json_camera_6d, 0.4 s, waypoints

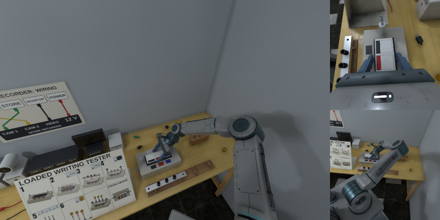R -53 281 839, -60 75 29, -38 -58 72, 68. Base. Camera 1571, 0 -78 -63
{"arm": {"position": [-0.053, 0.281, 0.839], "rotation": [-0.707, -0.320, -0.630, -0.376, -0.585, 0.719], "gripper": 0.068}, "base": [0.000, 0.000, 0.000]}

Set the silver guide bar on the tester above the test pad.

{"arm": {"position": [-0.051, 0.261, 0.818], "rotation": [-0.715, -0.365, -0.596, -0.311, -0.598, 0.739], "gripper": 0.068}, "base": [0.000, 0.000, 0.000]}
